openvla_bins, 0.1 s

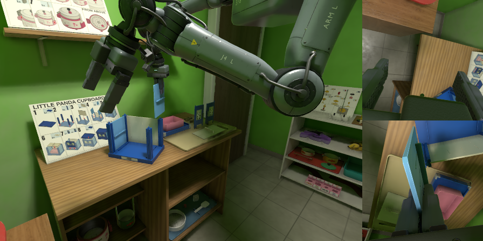R -105 -145 908, 3 88 48, -96 -10 25, 8. L -195 -59 434, -52 81 28, -62 -58 52, 94. Base. Camera 500, 2 -94 -33

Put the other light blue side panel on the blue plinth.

122 137 121 128 128 128 0 128 128 128 128 128 128 255 128 128 128
